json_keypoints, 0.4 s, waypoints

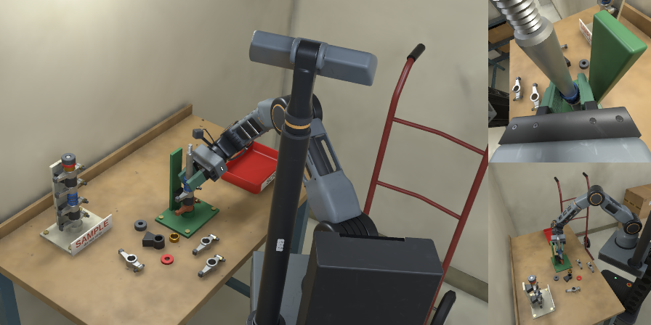R 377 382 132, -62 67 -42, 74 67 -1, 28. Base. Camera -984 293 1202, 81 -4 -59, 2 -100 8
{"arm": {"points": [450.8, 302.0, 182.8, 359.2, 365.8, 132.7, 394.7, 398.3, 132.2]}, "base": [0.0, 0.0, 0.000]}

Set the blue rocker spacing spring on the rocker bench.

{"arm": {"points": [450.0, 301.5, 189.2, 368.9, 374.9, 138.5, 384.9, 389.3, 138.4]}, "base": [0.2, 0.0, -0.001]}
